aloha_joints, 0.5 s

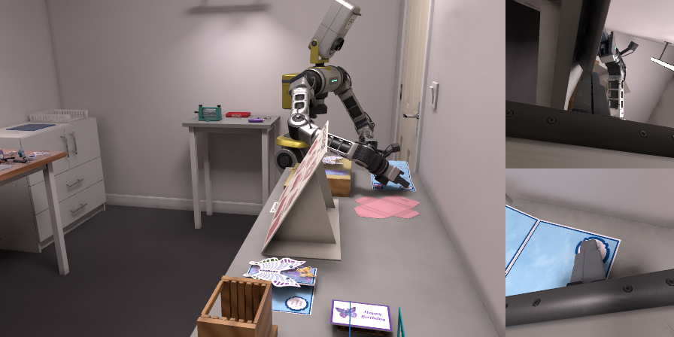R joints 28 58 -29 59 -59 58 -82, 530 -426 17, 57 60 -56, 72 -69 0, 0. L joints 29 10 -78 91 -33 -10 -27, 368 -210 34, 41 -91 -11, 3 -10 99, 0. Torso joints 404. Base. Camera 757 -1913 488, -48 83 -28, 87 49 -2
[0.512, 0.170, -1.356, 1.584, -0.567, -0.175, -0.468, 0.00, 0.485, 1.018, -0.506, 1.032, -1.025, 1.013, -1.436, 0.00, 0.404, 0.000, 0.000, 0.000]

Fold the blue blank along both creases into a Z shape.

[1.091, 0.032, -1.689, 1.654, 0.043, -0.574, -0.468, 0.00, 0.488, 1.014, -0.513, 1.026, -1.034, 1.014, -1.433, 0.00, 0.404, 0.000, 0.000, 0.000]
